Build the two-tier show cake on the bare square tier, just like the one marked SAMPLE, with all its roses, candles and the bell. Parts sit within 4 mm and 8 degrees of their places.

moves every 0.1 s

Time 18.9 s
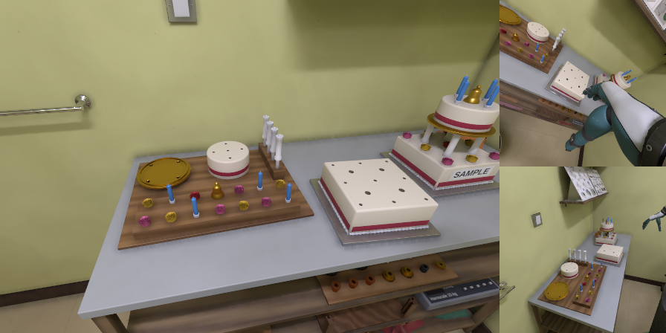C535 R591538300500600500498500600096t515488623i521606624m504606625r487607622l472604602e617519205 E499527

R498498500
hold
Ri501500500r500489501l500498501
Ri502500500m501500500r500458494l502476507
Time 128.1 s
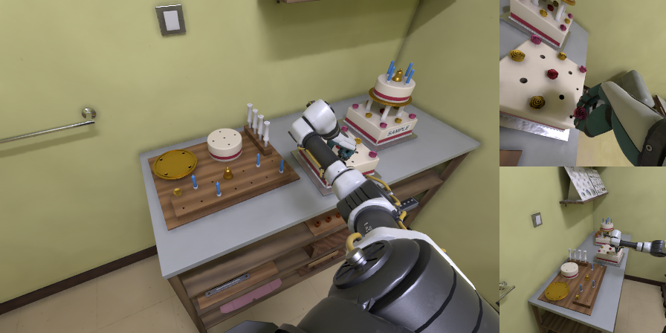C544 R577642406501600500599499517019t515529624i524564625m506563625r490543556l478542551e561601321 E459544

R499504498
R499504498
R499505499
R500504499
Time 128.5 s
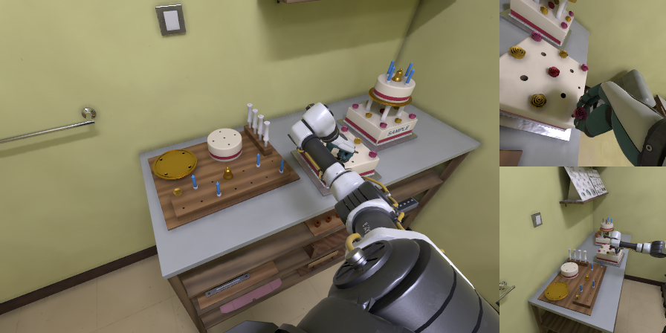C544 R577645406501600499599499517019t515529624i524564625m506563625r490543556l478542551e560601320 E459544

R500504498
R500504498
R500504498
R499503499
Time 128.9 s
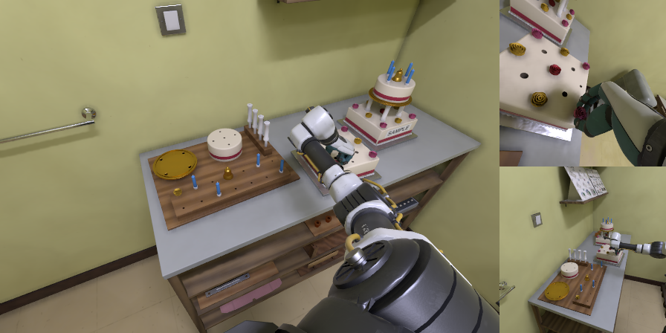C544 R577647406501600499599499517019t515529624i524564625m506563625r490543556l478542551e559602320 E459544

R499504499
R499504499
R500504498
R500504498
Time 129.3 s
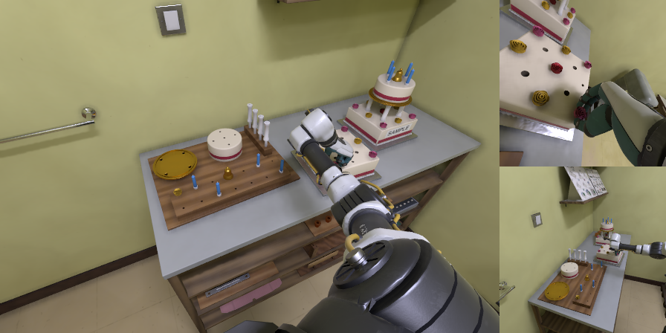C544 R577650406501600500599499517019t515529624i524564625m506563625r490543556l478542551e558603320 E459544

R500503498
hold
R499498498
hold
hold
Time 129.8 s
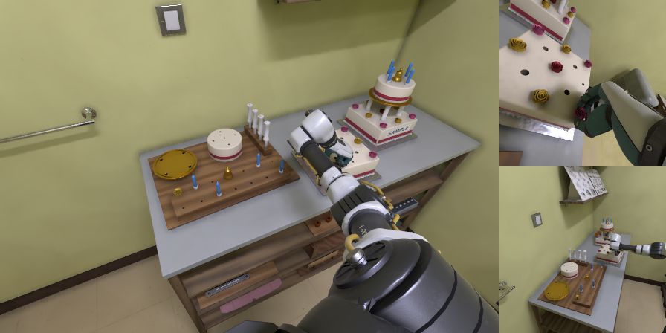C544 R577650406501600500599499517019t515529624i524564625m506563625r490543556l478542551e558603320 E459544

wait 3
Rt500508498i499496499m500495498
Rt500501500i500499500m500499500
Rt500498500i500502500m500502500
Rt500496500i500504500m500504500
Rt500494500i500507500m500507500r500499501l500499501
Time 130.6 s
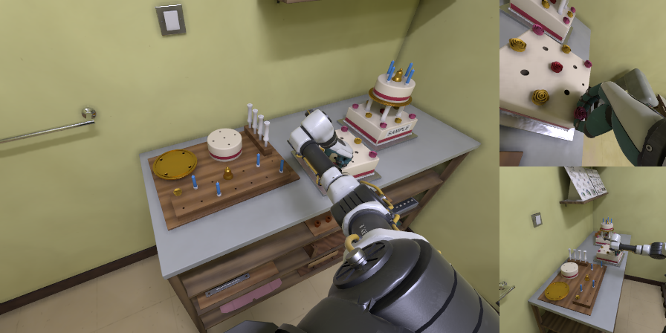C544 R577650406501600500599499517024t515527624i524566625m506565625r490543556l478542551e558603320 E459544

Rm500507500r500500503l500500503
Ri500503500m500504500r500499504l500499503
Rt500499500r500499503l501498506
R500494498r500497504l501498503
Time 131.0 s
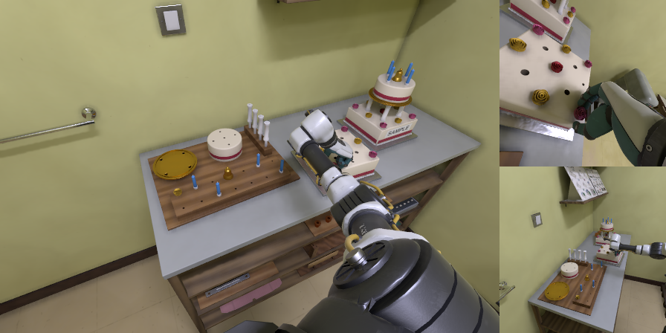C544 R577650406501600500599499517034t515522624i524571625m506571625r490542559l478541554e558603320 E459544

R500485499r500498504l500500503
R498473499500499499500t500498500i500503500m500503500l500500502
R494460498500497500500r500500502
R486453496500494500500i500502500r500500502
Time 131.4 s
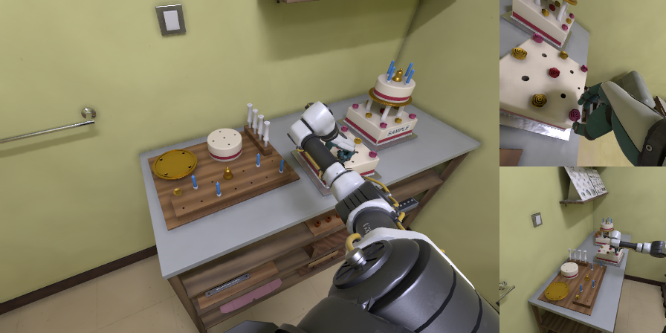C544 R576641406502600500598498518037t514521624i524573625m506573625r490540564l478540558e561601320 E459544

R473452495500489500500l501500501
R462459493500484500500
R455469493500481500500r500501501
R453479493500480500500l500499501
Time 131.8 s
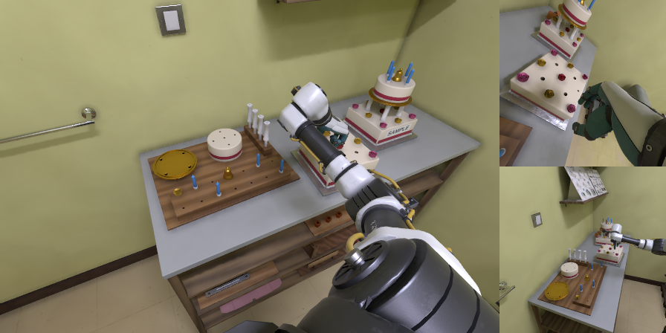C544 R565626405502600501594498534039t514520624i524574625m506574625r490540565l479540559e564599320 E459544

R451486493500479501500
R451491493499479501500
R451494493499479501500
R452497493500480500500
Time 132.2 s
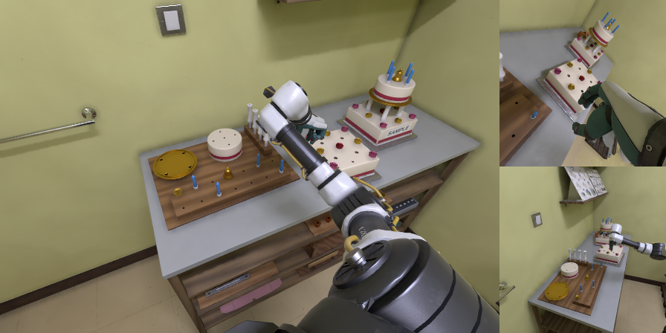C544 R543621402501600500578499563039t514520624i524574625m506574625r490540566l478539560e556605319 E459544

R452499493501480500500
R452502493500480500500
R452503493500479501500
R452504493500479501500
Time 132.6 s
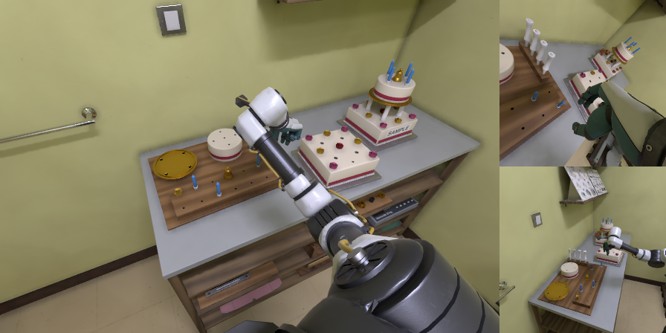C544 R526622400501600501560499580039t514520624i524574625m506574625r490540566l478539560e544612316 E459544

R453506492500480500500
R452507492500480500500
R452508493500480501500
R452509493500479501500
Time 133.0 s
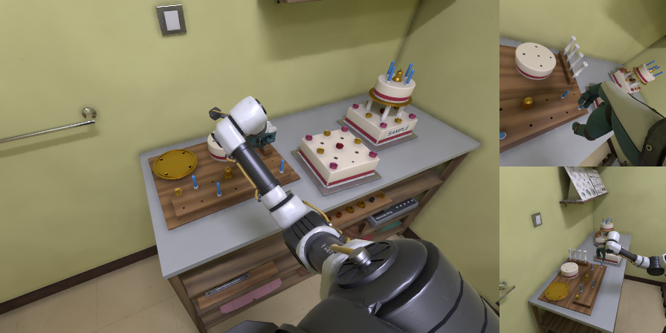C544 R505625397501600501531499595039t514520624i524574625m506574625r490540566l478539560e531617312 E459544

R452511492500479501500
R452511492501479500500
R452512492501480500500
R453513492500480501500
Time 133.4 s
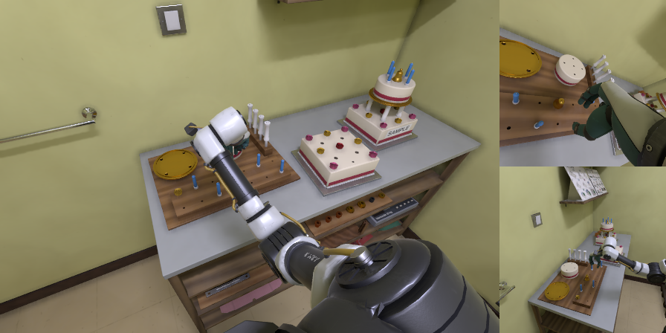C544 R485631395501600501502499600039t514520624i524574625m506574625r490540566l478539560e519620307 E459544

R453514493500480501500
R453516493500479501500
R453517492500479500500
R453518492500480500500
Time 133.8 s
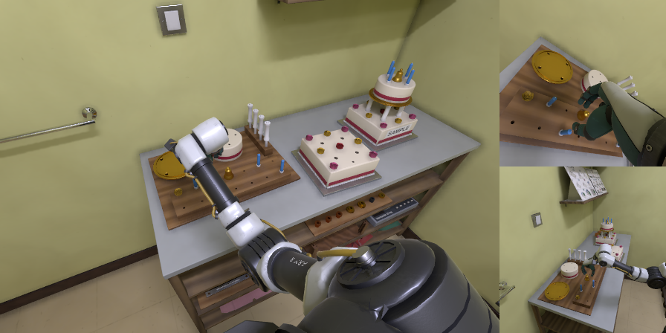C544 R466638393500600500473500596039t514520624i524574625m506574625r490540566l478539560e508619304 E459544

R452520492500480501500
R453523492500480501500
R454527493501480501500
R459530493501482501500
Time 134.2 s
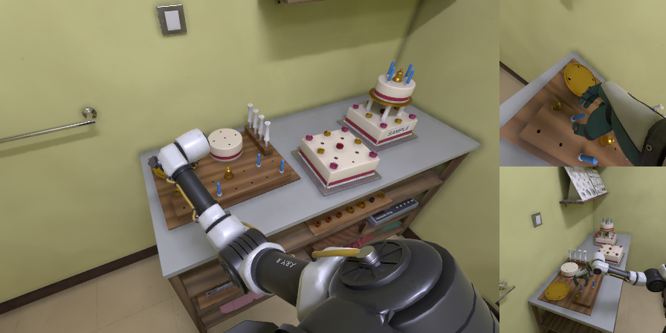C544 R446648390500600500447500584039t514520624i524574625m506574625r490540566l478539560e499616302 E459544

R470530494500487501500
R482524496500492501500
R493513498
hold
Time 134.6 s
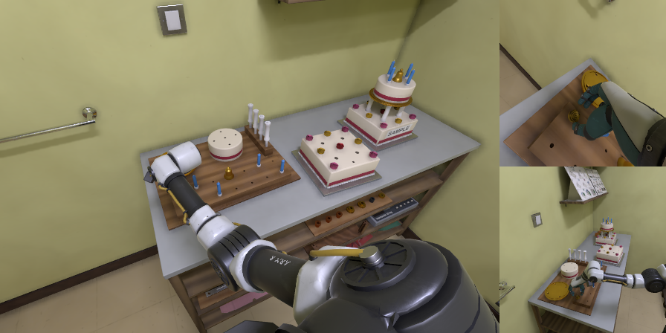C544 R438658389499600500436500577039t514520624i524574625m506574625r490540566l478539560e495614303 E459544

hold
hold
hold
R500507499
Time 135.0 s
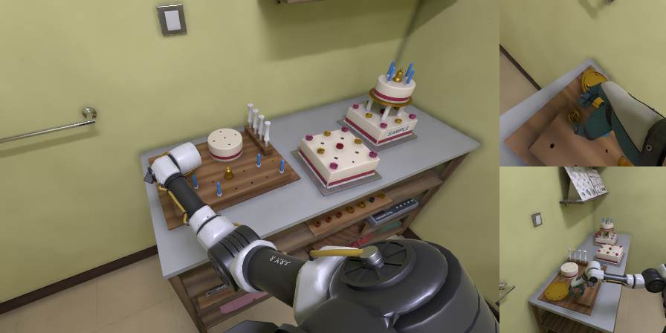C544 R437658389499600500436499577039t514520624i524574625m506574625r490540566l478539560e495614303 E459544

R500514499
R500516499
R500511499
R500506499
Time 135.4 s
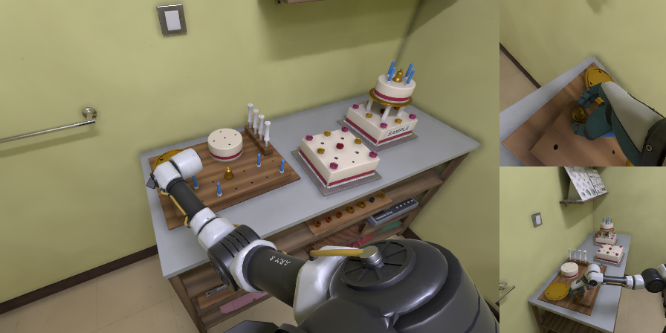C544 R437664389499600500436499577039t514520624i524574625m506574625r490540566l478539560e495614303 E459544

hold
hold
Rt501505500i500495500m500495500
hold
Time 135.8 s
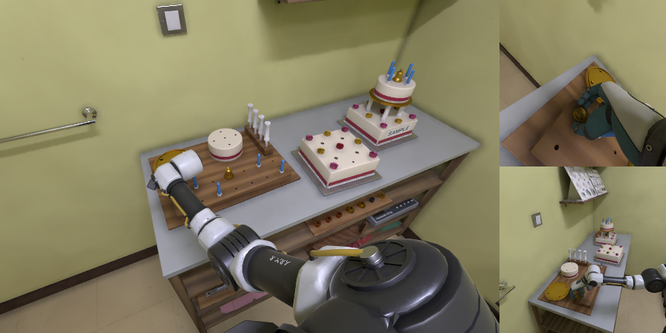C544 R437665389499600500436499577034t515522624i524571625m506572625r490540566l478539560e495614303 E459544

Rm500495500
Rt500504500i500495500m500495500
Rt500504500m500495500
Rt500504500i500495500m500495500
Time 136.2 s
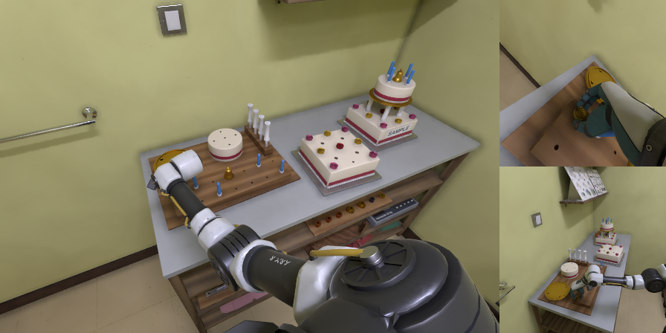C544 R437665389499600500436499577025t515526624i524566625m506566625r490540566l478539560e495614303 E459544

Rt500504500i500495500m500495500
Rt500499500i500495500m500495500
Rt500502499i500499499m500499499
Rt500509498i499498499m500498499r500500498l501501498
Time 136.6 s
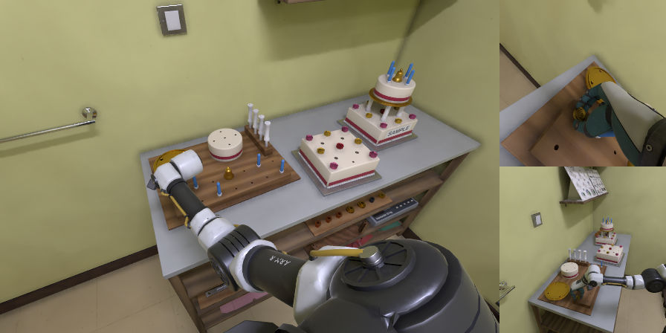C544 R437665389499600500436499577022t515526625i524563625m506562626r490540566l478539560e495614303 E459544

Rt501516496i499497499m500497498r500500497l501500497
Rt501516496i499494499m500494498
R500496498i499492498m500493497r500500497l501500497
R500489499r500500497
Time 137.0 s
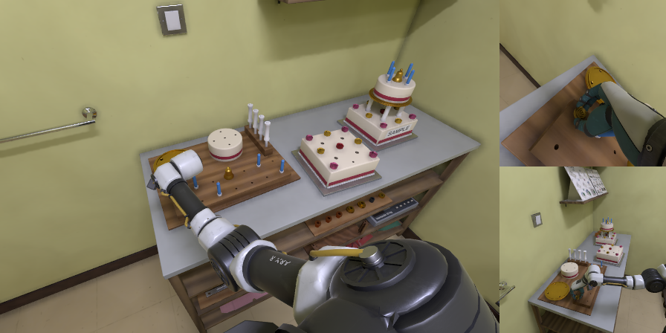C544 R438664389499600500436499577019t515529624i524564626m506563625r490540562l479539556e495614303 E459544

R500479499l501500497
R502465499r500500497l500500498
R504454499500501499500
R509447501500503499500r500501497l500501498
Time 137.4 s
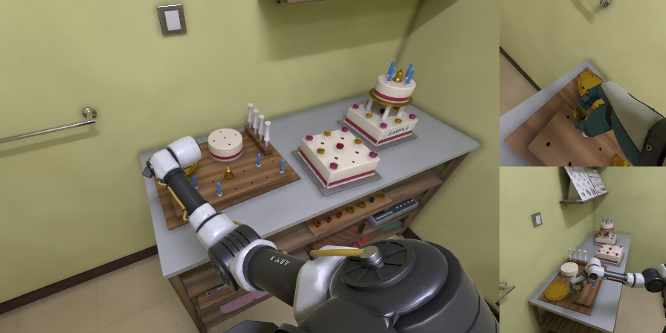C544 R439650389499600500437499577019t515529624i524563625m506563625r490540559l479539554e495614303 E459544

R516445502500505500500
R526450503500508500500
R534455504500511500500r500501498l500501499
R541461505500513499500
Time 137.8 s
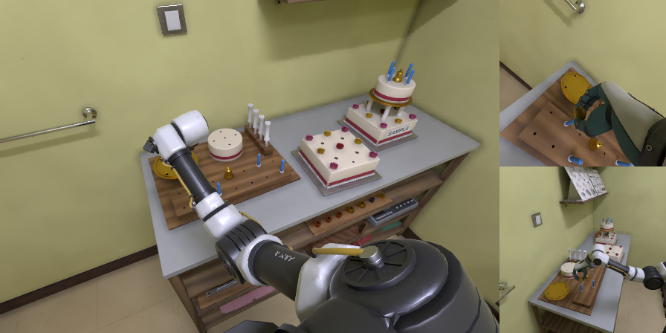C544 R448633391499600501445499583019t515529624i524563625m506563625r490541557l479540552e499614306 E459544

R546466506500515499500
R550474507499517500500r499501499l500501499
R552479507499518500500
R554485507500517499500
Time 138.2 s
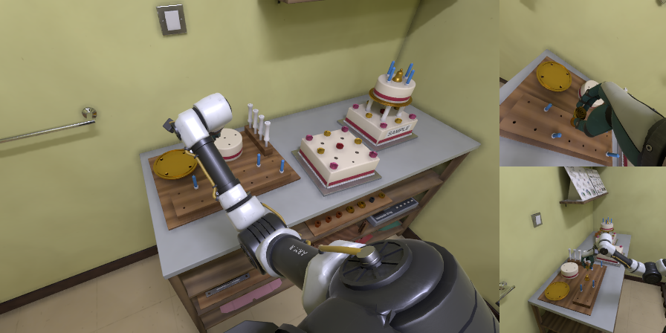C544 R470621394499600501468499595019t515529624i524563625m506563625r490542556l478542551e509615311 E459544

R554488507500517499500
R555492507500518500500
R556494508500519500500
R555497508500518500500
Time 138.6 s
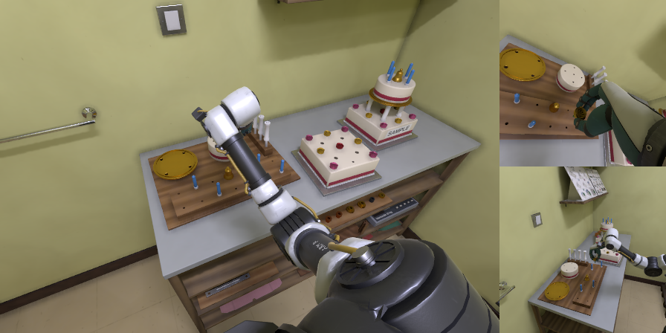C544 R493619398499600501493499600019t515529624i524563625m506563625r490542556l478542551e527615314 E459544

R555498507500518499500
R555500507500518499500
R555502507500518500500
R556504507500518500500
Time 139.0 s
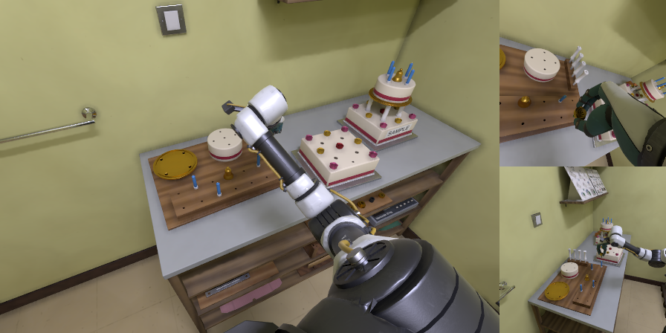C544 R515620401499600501519499598019t515529624i524563625m506563625r490542556l478542551e547611316 E459544

R556505507500518499500
R555506508500518499500
R554507508500518500500
R554508507500518500500
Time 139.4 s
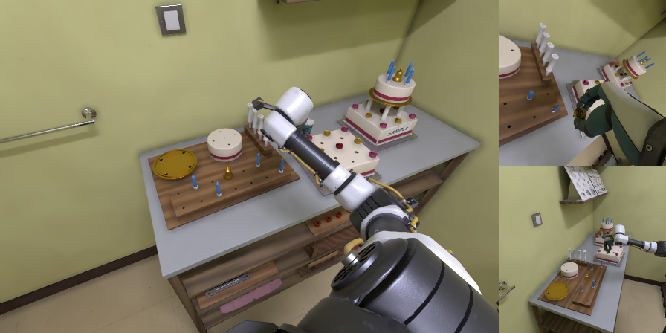C544 R538623405500600501543499590019t515529624i524563625m506563625r490542556l478542551e567602316 E459544

R554508507500518500500
R554509507500518500500
R554511508500518499500
R553512508500518499500
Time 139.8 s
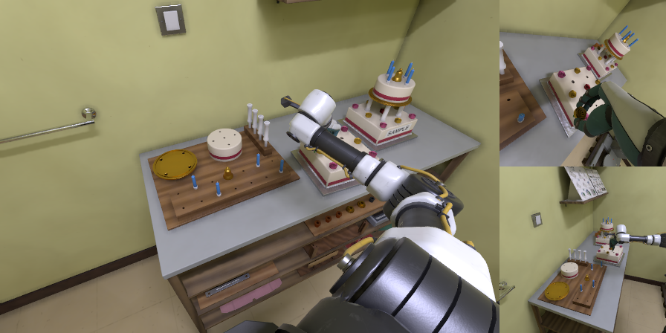C544 R557628408500600501562499579019t515529624i524563625m506563625r490542556l478542551e579591315 E459544

R553513507500518500500
R553513507500517500500
R553514507500517499500
R551515507501517499500
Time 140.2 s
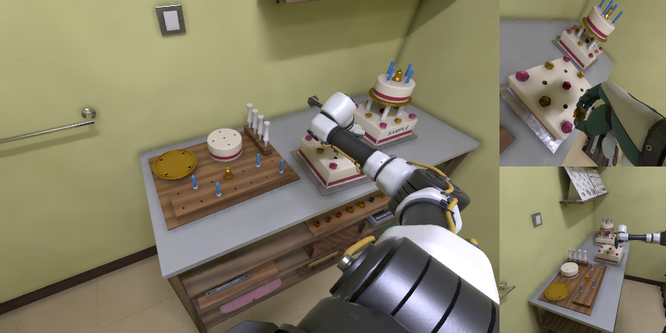C544 R579634411500600500579500561019t515529624i524563625m506563625r490542556l478542551e581588316 E459544

R548516506501517499500
R540515505500514499500
R529514503500510499500
R515508501500505499500t502514497r500501500
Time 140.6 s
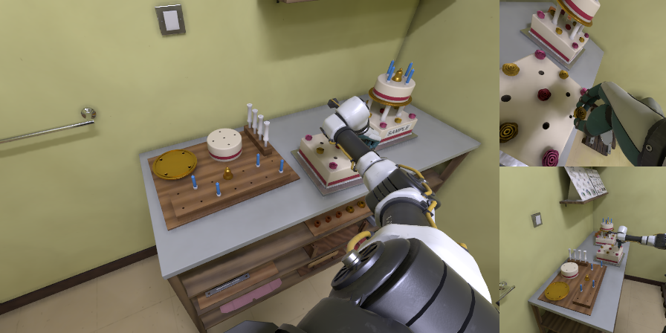C544 R598641414500600500590500543019t515529624i524563625m506563625r490542556l478542551e572592320 E459544

hold
hold
hold
hold
hold
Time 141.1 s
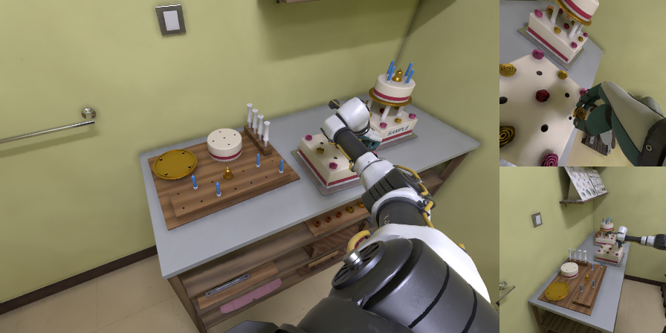C544 R598641414501600500591499542019t516529625i524564625m506563625r490543556l478542551e571592321 E459544

hold
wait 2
R499498497
hold
hold
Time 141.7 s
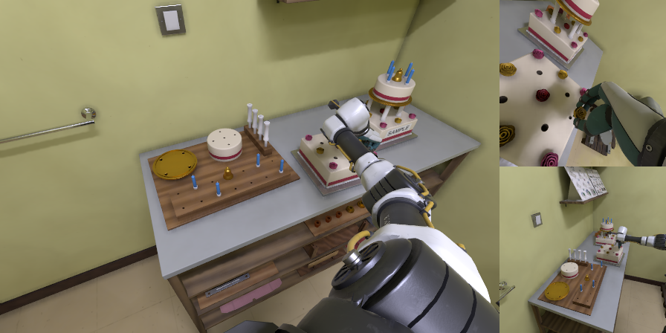C544 R598642414501600500591499542019t516529625i524564625m506563625r490543556l478542551e571592320 E459544

hold
R499497498
R497497497
R496498497
R497500497
R498503498
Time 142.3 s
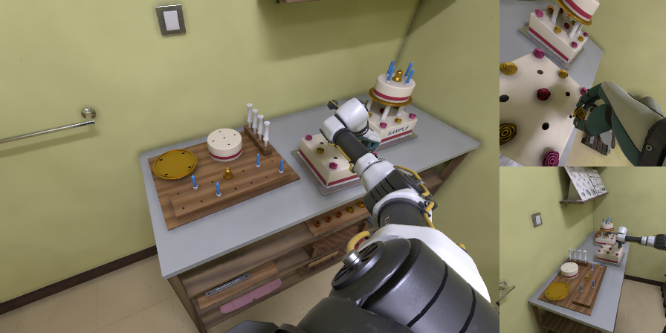C544 R597642414501600500591499542019t516529625i524564625m506563625r490543556l478542551e572593320 E459544

R499504498
R499504498
R499504498
R499504498
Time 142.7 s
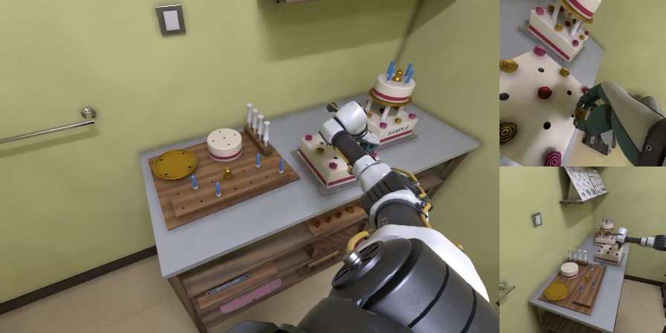C544 R597644414501600500591499542019t516529625i524564625m506563625r490543556l478542551e570594320 E459544

R499504498
R499504498
R499504498
R499504498
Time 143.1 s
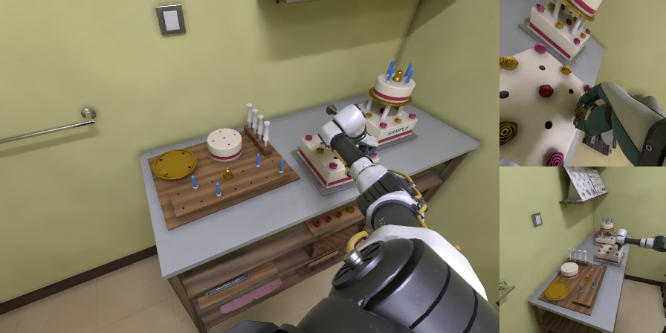C544 R597647414501600500591499542019t516529625i524564625m506563625r490543556l478542551e569595320 E459544

R499504498
R499504498
R499504498
R499504498
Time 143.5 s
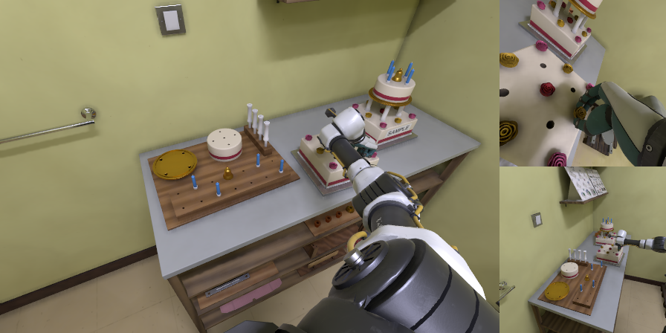C544 R597649414501600500591499542019t516529625i524564625m506563625r490543556l478542551e567596321 E459544

R499503497
R499501498t501514495m500494498
hold
R499498498
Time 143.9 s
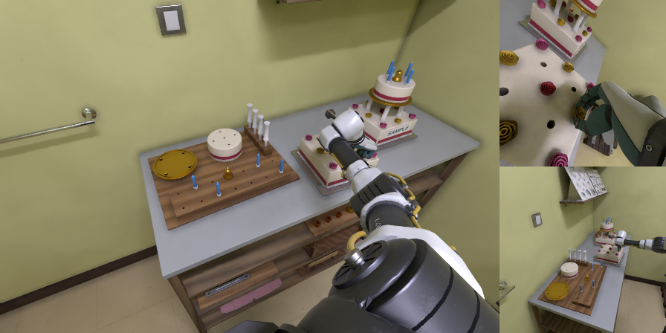C544 R597650414501600500591499542019t516529624i524564625m506563625r490543556l478542551e566596321 E459544

hold
hold
hold
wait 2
Rt501512497m500494498
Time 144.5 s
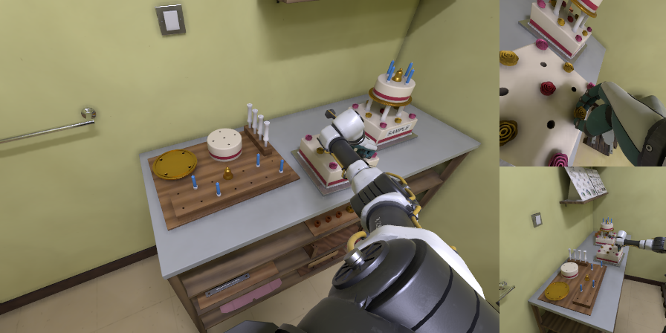C544 R597650414501600500591499542019t516530624i524564625m506563625r490543556l478542551e566596321 E459544

Rt500505499i499497499m500497499
Rt500499500i500501500m500501500
Rt500498500i500503500m500503500
Rt500496500i500504500m500505500
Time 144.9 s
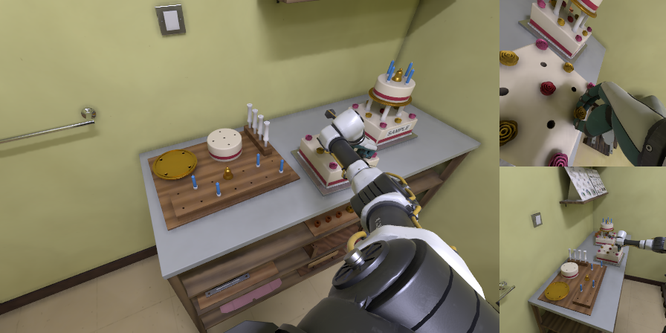C544 R597650414501600500591499542021t515528624i524565626m506564625r490543556l478542551e566596321 E459544

Rt500493500i500507500m500507500r500499502l500499501
Rt500494500r500500504l501498505
Ri500503500r500499504l500499504
Rr500498506l501498504
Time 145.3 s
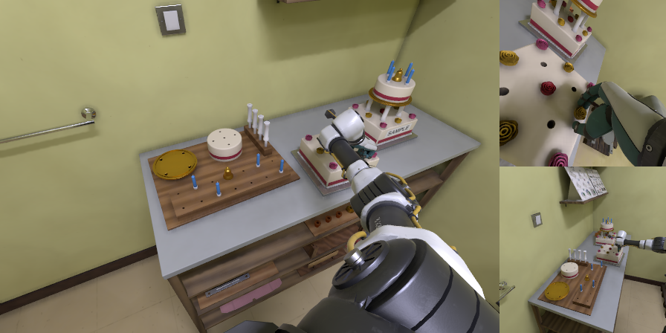C544 R597650414501600500591499542035t515522624i524572626m506571625r490542560l478540554e566596321 E459544

R499492498r500498505l501498503
R499485498r500500503l501499503
R499473498t500501500r500500502
R497464499r500500502l500500501
